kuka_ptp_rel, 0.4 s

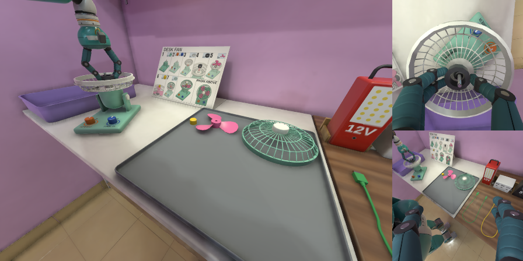R joints 36 90 29 136 124 -74 108, 307 -188 426, 39 63 -67, 79 -60 -11, 126, tips 0 -75 146, 12 74 147, -12 74 147. L joints -8 87 28 75 -94 96 163, 299 690 169, 1 0 -100, -100 -4 -1, 37, tips 0 29 145, 12 -26 147, -12 -26 146. Torso joints 466. Base. Head 46 32. Camera 170 64 256, 59 61 -53, 72 -70 0

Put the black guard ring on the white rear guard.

L: PTP_REL {A1 -0.11, A2 0.01, A3 -0.08, A4 -0.31, A5 -0.17, A6 -0.08, A7 -0.35}
L: GRIP(22.8)
